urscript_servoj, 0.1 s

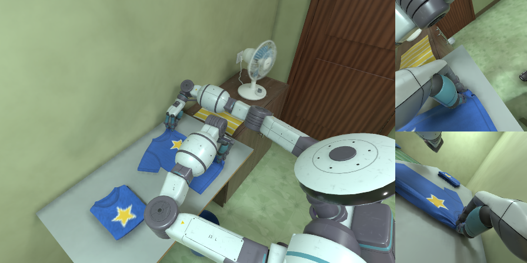R joints 113 31 -59 37 -60 86 98, 955 -258 35, 3 34 -94, 8 94 34, 0, tips 21 49 153, 30 63 155, 5 60 153. L joints 119 10 -80 99 87 -82 -8, 601 -207 30, 4 33 -94, 10 94 33, 0, tips 21 -43 154, 30 -63 155, 6 -63 155. Torso joints 286. Camera 267 518 970, 40 -61 -69, -84 -54 0
servoj([1.9649, 0.5363, -1.0321, 0.6515, -1.0412, 1.5080, 1.7141]) # right
rq_move(255) # right
set_thumb([0.021, 0.049, 0.153]) # right
set_index([0.030, 0.063, 0.155]) # right
set_middle([0.005, 0.060, 0.153]) # right
servoj([2.0747, 0.1773, -1.4048, 1.7271, 1.5140, -1.4257, -0.1422]) # left
rq_move(255) # left
set_thumb([0.021, -0.043, 0.154]) # left
set_index([0.030, -0.063, 0.155]) # left
set_middle([0.006, -0.063, 0.155]) # left
set_torso([0.286])

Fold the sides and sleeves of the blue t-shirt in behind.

servoj([1.9621, 0.5350, -1.0257, 0.6284, -1.0338, 1.5183, 1.6928]) # right
set_thumb([0.025, 0.080, 0.139]) # right
set_index([0.028, 0.041, 0.144]) # right
set_middle([0.007, 0.053, 0.148]) # right
servoj([2.0771, 0.1584, -1.4117, 1.7145, 1.5048, -1.4292, -0.1353]) # left
set_thumb([0.025, -0.079, 0.140]) # left
set_index([0.029, -0.039, 0.144]) # left
set_middle([0.007, -0.052, 0.149]) # left
